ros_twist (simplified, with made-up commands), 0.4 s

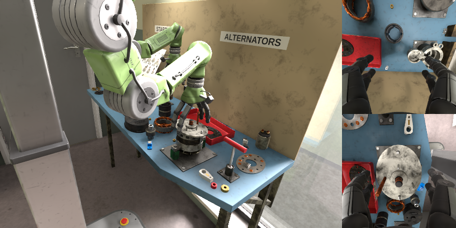R 366 -100 146, 0 0 -100, -100 0 0, 126, tips 18 -72 147, 18 72 147, -18 71 147, -18 -72 147. L 554 278 193, 0 0 -100, 0 100 0, 113, tips 18 65 147, 18 -64 147, -18 -65 147, -18 65 147. Base. Camera -97 -591 500, 54 72 -43, 81 -58 4

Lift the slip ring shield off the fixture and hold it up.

right_twist: {linear: {x: -0.002, y: 0.001, z: -0.018}, angular: {x: 0.00, y: 0.00, z: 0.00}}
right_gripper: {position: 0.126}
right_thumb: {thumb_x: 0.000, thumb_y: 0.000, thumb_z: 0.000}
right_index: {index_x: 0.000, index_y: 0.000, index_z: 0.000}
right_middle: {middle_x: 0.000, middle_y: 0.000, middle_z: 0.000}
right_ring: {ring_x: 0.000, ring_y: 0.000, ring_z: 0.000}
left_twist: {linear: {x: -0.001, y: 0.000, z: 0.000}, angular: {x: 0.00, y: 0.00, z: 0.00}}
left_gripper: {position: 0.113}
left_thumb: {thumb_x: 0.000, thumb_y: 0.000, thumb_z: 0.000}
left_index: {index_x: 0.000, index_y: 0.000, index_z: 0.000}
left_middle: {middle_x: 0.000, middle_y: 0.000, middle_z: 0.000}
left_ring: {ring_x: 0.000, ring_y: 0.000, ring_z: 0.000}
cmd_vel: {linear: {x: 0.000, y: 0.000}, angular: {z: 0.000}}
